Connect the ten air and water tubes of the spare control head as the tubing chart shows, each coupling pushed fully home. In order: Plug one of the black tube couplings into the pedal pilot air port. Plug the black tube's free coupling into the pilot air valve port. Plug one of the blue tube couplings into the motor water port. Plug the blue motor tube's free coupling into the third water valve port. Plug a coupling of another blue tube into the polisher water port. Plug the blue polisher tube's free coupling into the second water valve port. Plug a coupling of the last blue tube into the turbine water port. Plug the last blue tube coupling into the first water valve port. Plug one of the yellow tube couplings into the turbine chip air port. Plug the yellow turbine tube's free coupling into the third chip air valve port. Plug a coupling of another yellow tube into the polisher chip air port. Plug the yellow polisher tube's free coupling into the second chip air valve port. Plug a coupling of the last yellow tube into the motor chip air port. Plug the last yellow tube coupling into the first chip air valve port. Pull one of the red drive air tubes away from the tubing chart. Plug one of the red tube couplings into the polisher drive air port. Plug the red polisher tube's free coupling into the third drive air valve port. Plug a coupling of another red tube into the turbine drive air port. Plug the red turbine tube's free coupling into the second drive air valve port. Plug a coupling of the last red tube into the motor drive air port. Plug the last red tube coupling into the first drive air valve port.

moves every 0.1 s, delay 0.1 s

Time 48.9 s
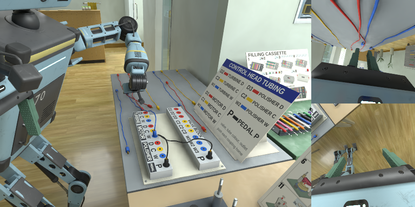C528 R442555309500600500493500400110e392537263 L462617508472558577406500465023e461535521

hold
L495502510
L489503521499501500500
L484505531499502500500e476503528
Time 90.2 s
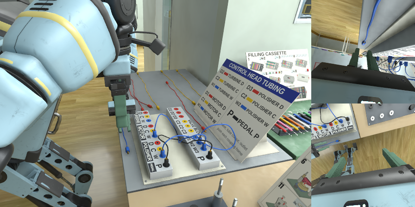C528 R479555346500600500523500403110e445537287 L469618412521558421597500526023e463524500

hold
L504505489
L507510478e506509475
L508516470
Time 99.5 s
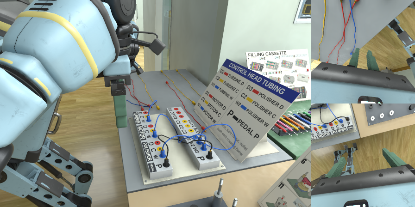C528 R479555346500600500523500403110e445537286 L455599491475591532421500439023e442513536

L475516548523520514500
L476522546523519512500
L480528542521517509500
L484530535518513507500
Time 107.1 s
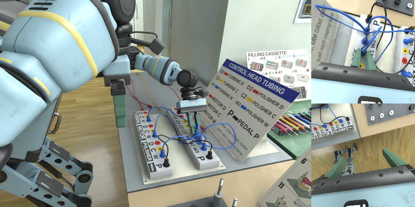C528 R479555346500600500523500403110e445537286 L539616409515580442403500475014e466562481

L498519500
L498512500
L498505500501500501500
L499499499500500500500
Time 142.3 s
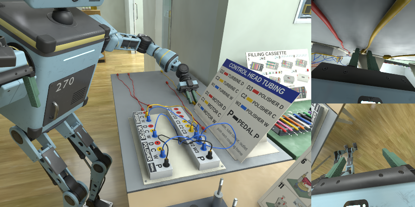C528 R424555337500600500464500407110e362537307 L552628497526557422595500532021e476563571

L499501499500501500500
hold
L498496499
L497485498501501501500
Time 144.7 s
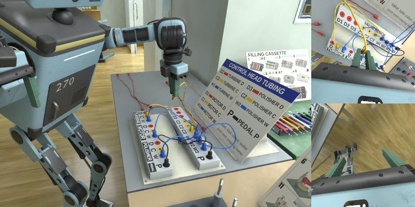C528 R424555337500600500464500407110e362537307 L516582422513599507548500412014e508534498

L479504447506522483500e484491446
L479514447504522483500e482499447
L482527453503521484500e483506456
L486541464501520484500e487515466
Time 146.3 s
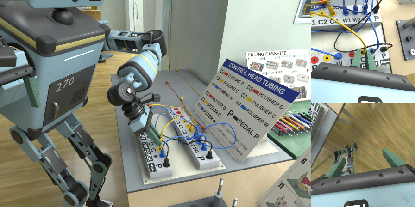C528 R424555337500600500464500407110e362537307 L503612390557582494490499400014e497543462

L499507499501500499500
L499507500
L500508501
L500509501500500501500
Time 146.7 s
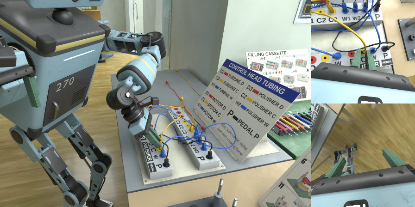C528 R424555337500600500464500407110e362537307 L503615390559581495490501400014e496544461

L499508501
hold
hold
L498510501501500502500
L498516501501500503500
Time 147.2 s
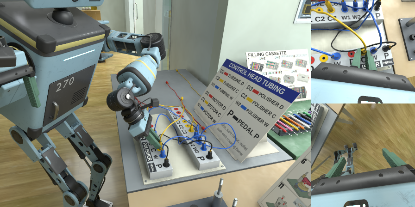C528 R424555337500600500464500407110e362537307 L503617390559581494490500400014e496545461

L498516501501500504500
L498511501501500503500
L499505500501500501500
L500499500500500500500e499495498
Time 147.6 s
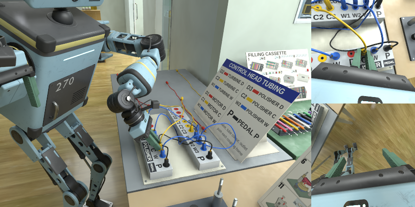C528 R424555337500600500464500407110e362537307 L503618390558581495490500400014e496547461

L500498500
hold
L500498500500500499500
hold
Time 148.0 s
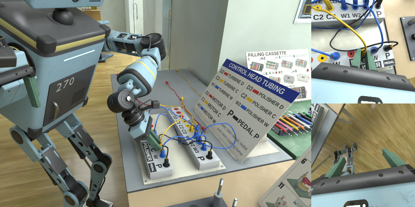C528 R424555337500600500464500407110e362537307 L503618390558581495490500400014e496546460

hold
L500500500500500500500
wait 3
L500500500500500500510
L500500500500500500509
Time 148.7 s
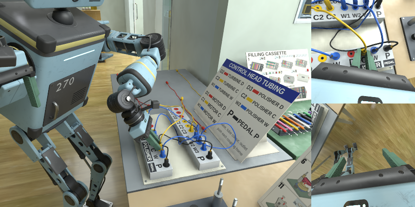C528 R424555337500600500464500407110e362537307 L503618390558581495490501400014e496546460

hold
hold
L497496500
L491486501
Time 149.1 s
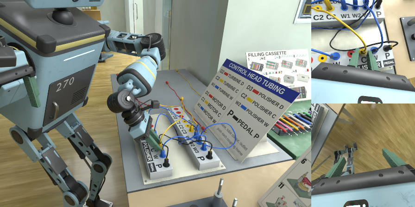C528 R424555337500600500464500407110e362537307 L503618390558581495490501400023e496546460

L486474502500502501500
L486461506501506506500e507475515
L490453512502511512500e512470527
L498447519503515516500e516471540
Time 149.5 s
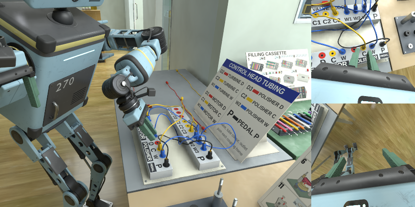C528 R424555337500600500464500407110e362537307 L498605392553584492484501401023e497539463

L506449529505518519500e518476552
L512462543507519521500
L516476552509520521500
L517489557511521521500
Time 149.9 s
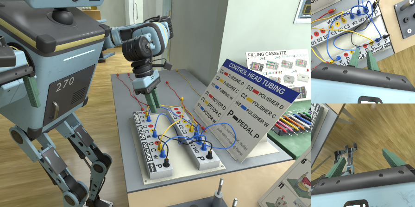C528 R424555337500600500464500407110e362537307 L501586407526596489459501409023e504530484

L518496560513522521500
L518501560515523520500
L517504558516523519500e502508525
L517508558518522518500e501506517
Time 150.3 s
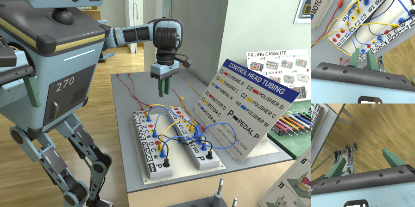C528 R424555337500600500464500407110e362537307 L508584431496600505431501428023e508533504

L517511558520522516500e499497511
L517514557521522514500e497486506
L516518556521522512500e497481500
L516524557522522511500e498486496
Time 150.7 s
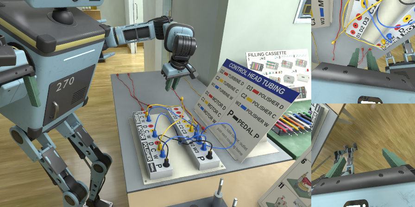C528 R424555337500600500464500407110e362536307 L515590455482592536412501453023e508532510

L516527556522522509500e501497495
L515532555522521506500e502509497
L513537552522520504500e503517500
L511537546519518503500e503519499
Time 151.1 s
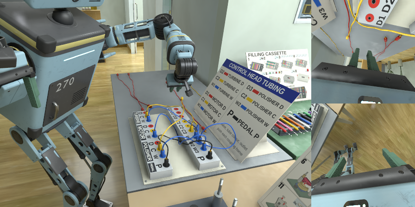C528 R424555337500600500464500407110e362537307 L522602478488573567401500483023e508530509

L508537539516515502500
L506532530511510500500
L503524520506505500500
L502511510
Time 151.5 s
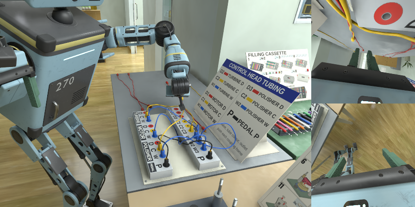C528 R424555337500600500464500407110e362536307 L525616493501558582400500501023e509539509

hold
hold
hold
L505501508500502500500
L512502517500503500500
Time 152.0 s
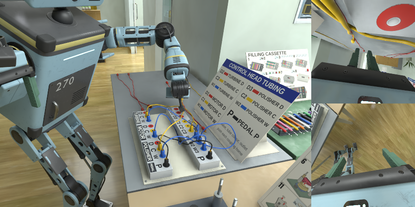C528 R424555337500600500464500407110e362536307 L526618495501557582400500502023e509540509

L518503525500504500500
L521506529500505500500e498497518
L518513526500505500500e499502512
L514518520500504500500
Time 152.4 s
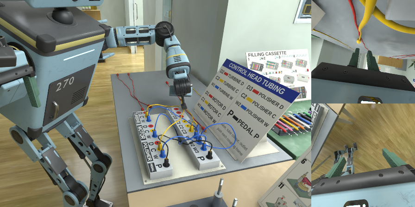C528 R424555337500600500464500407110e362537307 L533619504506557582400500508023e508540516

L507516512
L502511505500501499500
L500508501
L500506500e500507502
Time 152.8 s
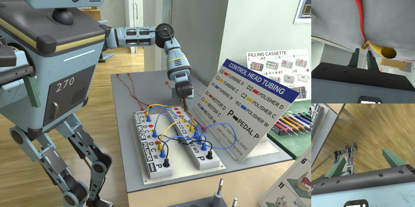C528 R424555337500600500464500407110e362537307 L536626510509557582401500511023e508543518

L500504500
hold
hold
hold
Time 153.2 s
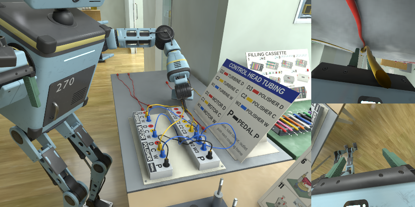C528 R424555337500600500464500407110e363537307 L536627510510557582401500511023e508545518

L500500499500500500477
hold
L500500500
hold
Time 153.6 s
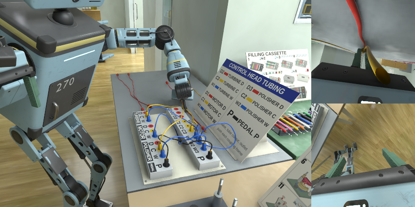C528 R424555337500600500464500407110e363537307 L536627510510557582401500511013e508545518

L500494499499500500500
L501483497
L501471492494499501500
L502462486487497502500
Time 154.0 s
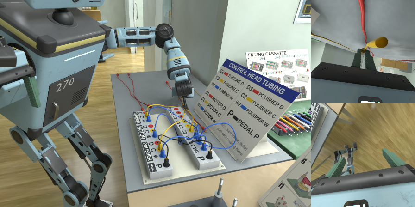C528 R424555337500600500464500407110e363537307 L537623509510558581401500511013e508543519

L504459475480495502500
L506463462475493501500e493477515
L507472451471493501500e495484508
L508482446470493500500e497492505
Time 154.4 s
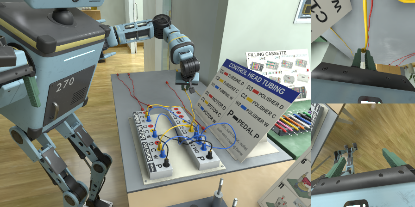C528 R424555337500600500464500407110e362537307 L538607496503581559400501504013e505533527

L508489444468493499500
L508493445468493499500
L507495446468492498500
L507496444468492497500e499509508
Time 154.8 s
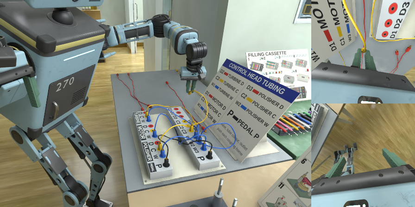C528 R424555337500600500464500407110e362537307 L541601473499599516400500493013e505532529

L505498443468493496500e499511508
L503499440468493495500e500514506
L495498441470493494500e499515508
L483496443471493493500e499512507
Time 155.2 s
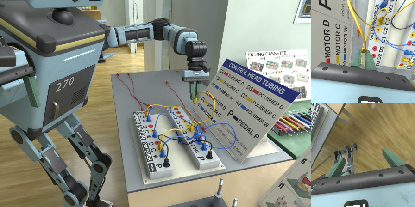C528 R424555337500600500464500407110e362537307 L543600448506596471402500482013e505536531

L478505451476494494500
L480523467485497497500
L487534482492499499500
L493534492
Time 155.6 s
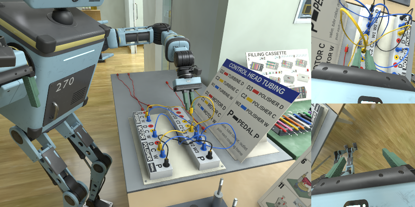C528 R424555337500600500464500407110e362537307 L535604430514583446403500475013e505542532

L497523497
L498511499
hold
hold
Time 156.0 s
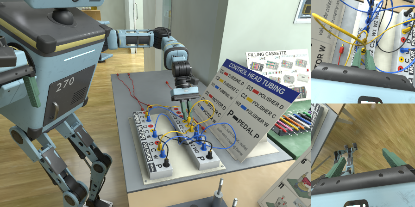C528 R424555337500600500464500407110e362537307 L534612429514582445403500475013e505548531

hold
L500502500
L499504499499500500500
L499506499
L499508500
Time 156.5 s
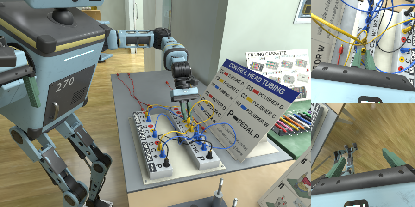C528 R424555337500600500464500407110e362537307 L533613429514582444403500475013e505548531

L500509501501500500500
L499511501
L498509500501500501500e501500497
hold
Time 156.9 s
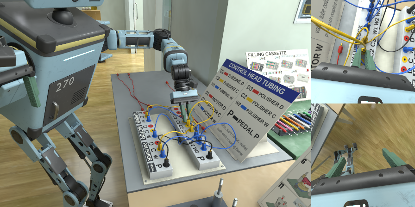C528 R424555337500600500464500407110e362537307 L534616429515582444403501475013e505550531

L498505500
hold
L498506500
L498513501502500502500
L497519502503500503500
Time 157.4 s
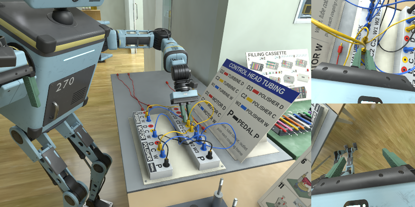C528 R424555337500600500464500407110e362537307 L534616429515582444403501475013e505549531

L497520503
L497514502
L498507501502501501500
L499500499500501500500
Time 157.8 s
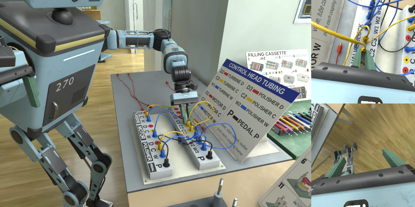C528 R424555337500600500464500407110e362537307 L534618429515582444403500475013e506550530

L499499499
L499498499500500500500
hold
hold
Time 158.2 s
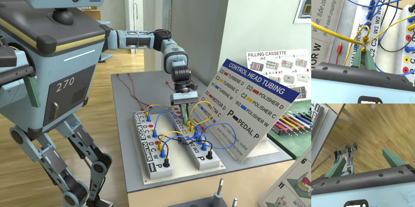C528 R424555337500600500464500407110e362537307 L534618429515582444403500475013e506550530

L500500500500500500500
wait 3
L500500500500500500510
hold
hold
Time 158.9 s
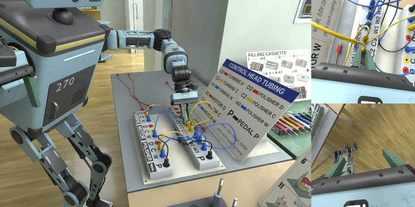C528 R424555337500600500464500407110e362537307 L534618429515582445403500475018e506550530

hold
L500500501
L498492505499500500500
L496481511
L497473517503493501500
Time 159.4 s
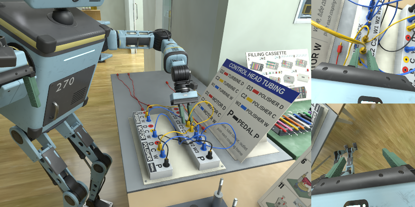C528 R424555337500600500464500407110e362537307 L533616430515582444403500475023e505550531

L499469520507485502500
L503468521511478505500
L508470523513472507500e500471495
L511477526513469508500e501473490
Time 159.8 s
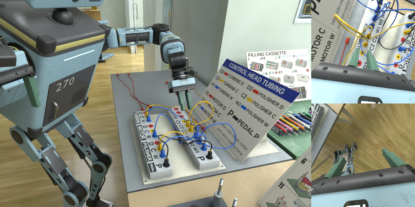C528 R424555337500600500464500407110e362537307 L533604438521587455410500457023e503542536

L513486530512469510500
L513493532511469512500
L513497531510469513500
L513499530509469513500
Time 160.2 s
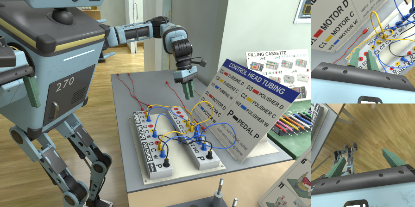C528 R424555337500600500464500407110e362537307 L538597450522596481438499421023e504534533

L512501530507469514500e502496494
L512502530505470515500
L512501529503470515500
L511502529501470515500
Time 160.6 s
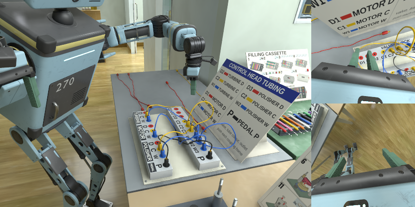C528 R424555337500600500464500407110e362537307 L544597463505600498480500402023e504533531

L511502528500470515500
L511502529498469515500
L511502528496470514500e498506508
L511503529494470514500
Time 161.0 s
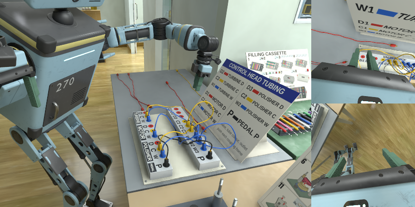C528 R424555337500600500464500407110e362537307 L549597475484599495525500403023e504536533

L512502528493469513500
L512503529491469513500
L512503529490470511500
L512503530489470510500
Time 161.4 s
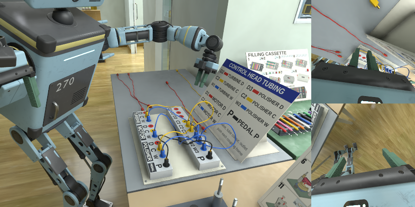C528 R424555337500600500464500407110e362537307 L554598487470592474565500424023e503541538

L512504529487470508500
L513506529486470507500e485512526
L514508530486469506500e483511527
L515512529486469503500e481514529
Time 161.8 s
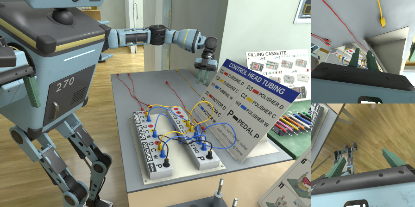C528 R424555337500600500464500407110e362537307 L559600500477580445592500461023e498547548

L515518528485470502500e477516528
L514524522485472500500e480520524
L513527516487474499500e479522521
L511527510491481499500e485521512
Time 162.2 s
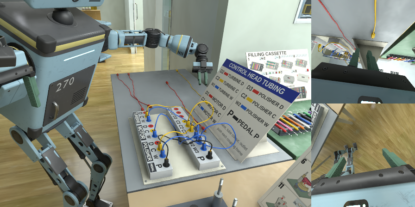C528 R424555337500600500464500407110e362537307 L566607512503565424600500504023e490554559

L508525505494488498500e494519504
L505517501497494499500e497512500
L502507500
hold
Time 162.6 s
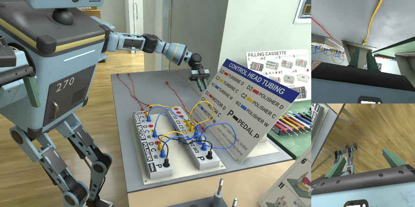C528 R424555337500600500464500407110e362537307 L569617515520557420597500524023e486561562

hold
L503504488
L506510477e506513490
L508516468e508520484
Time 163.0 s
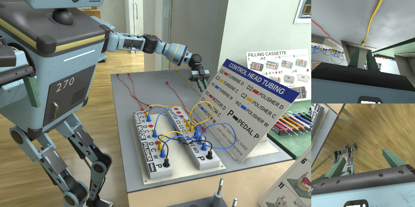C528 R424555337500600500464500407110e363537307 L570618513520557421597500525023e486562561

L508519470e508521482
L506517478500500499500
L502514490
L501509497
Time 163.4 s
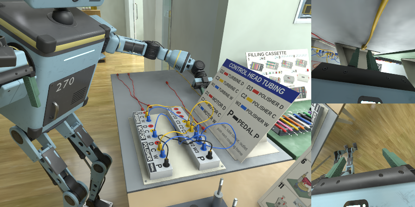C528 R424555337500600500464500407110e362537307 L573625501519557420597500524023e490570554

L500507499
L500504500
hold
hold
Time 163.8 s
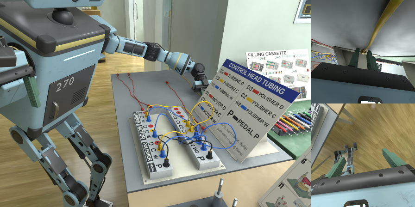C528 R424555337500600500464500407110e362537307 L573628500520557420597500524023e490571553

L500502500500500500477
hold
hold
hold
L499495499501500501500
